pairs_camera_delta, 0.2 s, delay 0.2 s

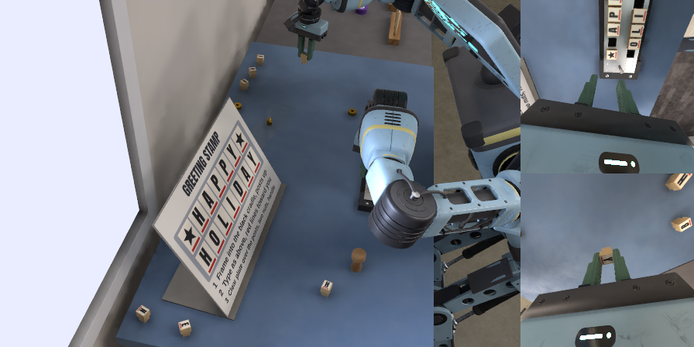R 142 -375 1739, -3 72 69, -83 -40 38, 21. L 274 2 1347, -2 72 70, 91 30 -28, 35. Base. Camera 1033, 2 -72 -69

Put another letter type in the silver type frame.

R: position x=+50 y=+49 z=-77 rotation rx=+0.2 ry=-3.2 rz=-3.4 grip=-11 | L: position x=-47 y=+66 z=-76 rotation rx=-0.5 ry=+24.4 rz=+23.3 | base forward=+0 left=+0 turn_left=+0.0
